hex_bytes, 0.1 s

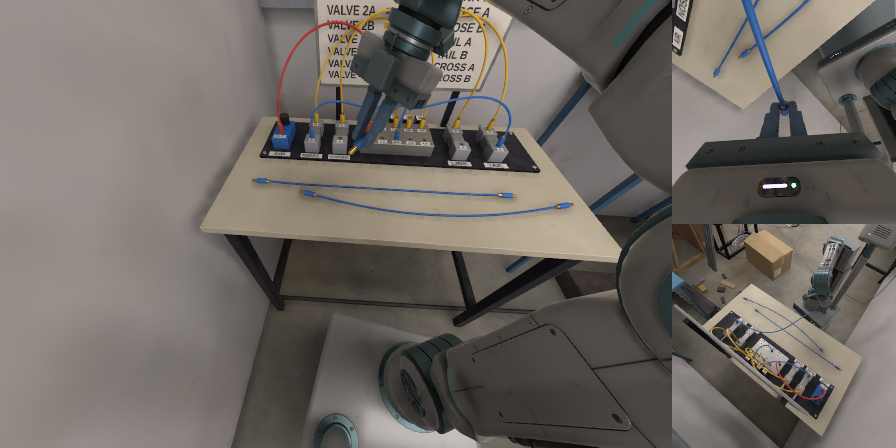R 47 206 341, -34 94 -8, 69 19 -70, 13. Base. Camera 454, 0 79 61, 100 0 0

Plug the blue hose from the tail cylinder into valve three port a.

85E7EE6E181C8B6785FFF800800800
